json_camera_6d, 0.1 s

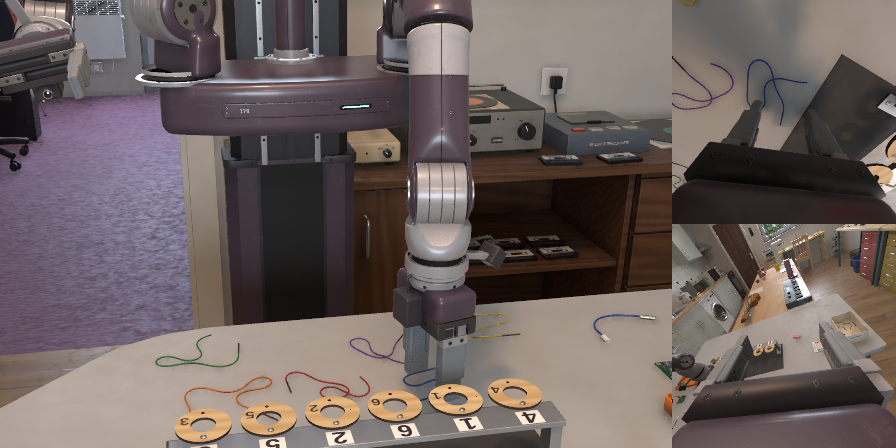R -343 -145 891, 21 55 -81, -97 24 -8, 94. L 111 176 930, 0 94 35, 42 32 -85, 60. Base. Camera 1303, 0 -94 -35
{"right": {"position": [-0.343, -0.145, 0.891], "rotation": [-0.150, -0.799, -0.583, -0.967, 0.242, -0.083], "gripper": 0.094}, "left": {"position": [0.111, 0.176, 0.930], "rotation": [0.909, -0.150, 0.389, 0.417, 0.317, -0.852], "gripper": 0.060}, "base": [0.000, 0.000, 0.000]}

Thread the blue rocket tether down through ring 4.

{"right": {"position": [-0.343, -0.146, 0.891], "rotation": [-0.149, -0.799, -0.582, -0.967, 0.241, -0.084], "gripper": 0.094}, "left": {"position": [0.110, 0.177, 0.931], "rotation": [0.907, -0.154, 0.392, 0.421, 0.321, -0.849], "gripper": 0.020}, "base": [0.000, 0.000, 0.000]}
